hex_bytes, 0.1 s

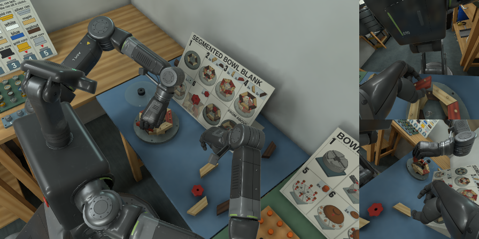R 98 803 480, 0 100 0, -62 0 78, 22, tips 15 22 124, 15 73 125, 6 44 74, -10 40 66, -21 39 59. L -133 836 627, -25 96 15, 41 -3 91, 11, tips 15 -28 124, 16 -63 125, 7 -45 63, -10 -43 56, -22 -42 51. Base. Camera 931, -1 79 61, 100 1 0

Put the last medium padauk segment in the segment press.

800800800800800800C678008008008008008008008008008008008008008008007E0814843800800800FFF800800800800800800800800800800800800800800800800800800
